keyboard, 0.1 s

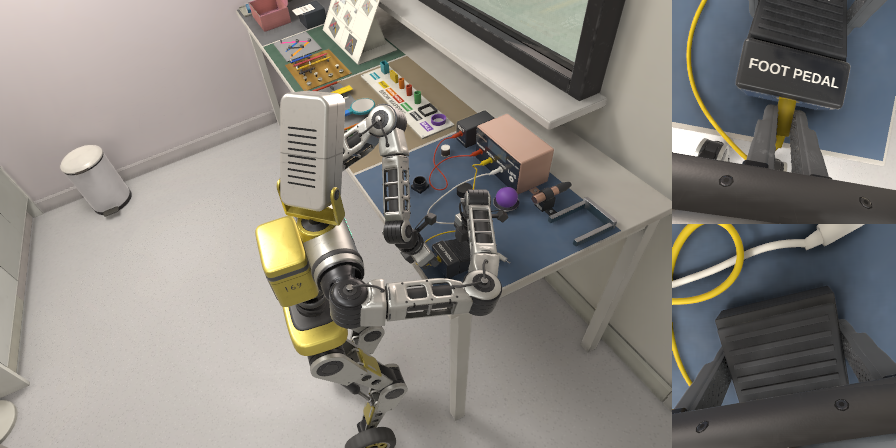R 200 1135 874, -9 100 -4, 38 0 -92, 91. L 90 1095 828, 43 88 18, 38 0 -92, 14. Base. Camera 1153, -13 73 67, 98 18 0

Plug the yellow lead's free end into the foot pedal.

R> x10 L> a3 s1 x13
